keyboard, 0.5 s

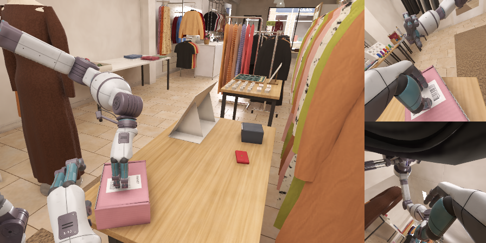R -232 366 444, -16 28 95, -27 -94 23, 74, tips 21 11 153, 30 105 155, 6 105 154. L -191 479 638, -5 100 -1, -19 1 98, 32, tips 22 -32 153, 29 -84 155, 6 -84 155. Base. Camera 581, 1 38 92, 100 -4 0

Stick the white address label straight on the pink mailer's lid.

L> a40 r5 s7 x1
